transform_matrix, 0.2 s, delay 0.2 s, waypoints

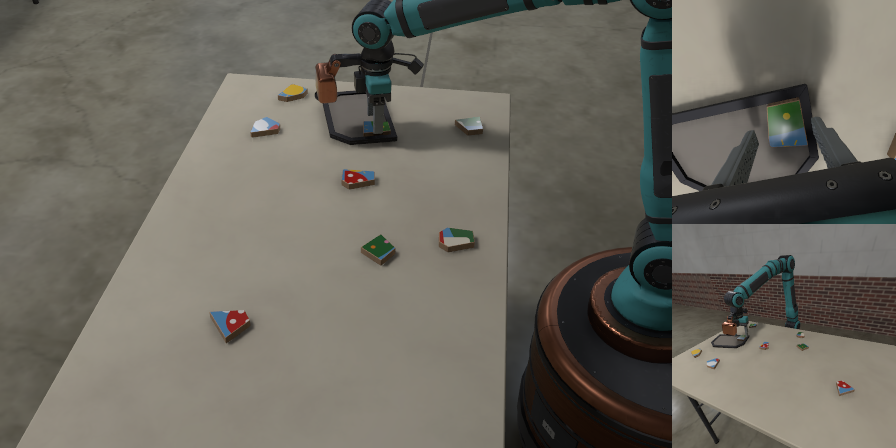R 716 -6 822, 0 0 -100, -49 87 0, 64. Camera 210 1462 1777, 30 -72 -63, -93 -37 -1
matrix: -0.871 -0.492 0.000 0.716 -0.492 0.871 -0.004 -0.006 0.002 -0.004 -1.000 0.822; gripper: 0.064

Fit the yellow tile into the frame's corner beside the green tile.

matrix: -0.799 -0.601 0.000 0.750 -0.601 0.799 -0.004 -0.020 0.003 -0.003 -1.000 0.848
